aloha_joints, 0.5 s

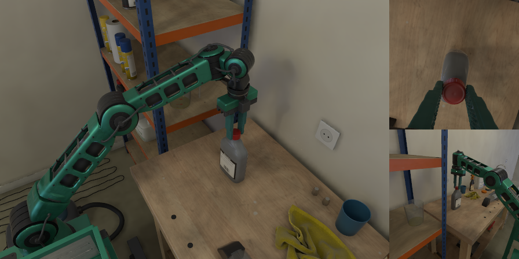R joints 89 43 -12 39 51 101 29, 159 -759 222, -1 -2 -100, 6 -100 2, 38. Camera -424 -280 924, 65 -35 -68, -50 -87 -2
[1.546, 0.756, -0.217, 0.683, 0.883, 1.766, 0.507, 0.30]

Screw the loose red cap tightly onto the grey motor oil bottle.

[1.519, 0.836, -0.319, 0.620, 1.055, 1.853, 0.915, 0.22]
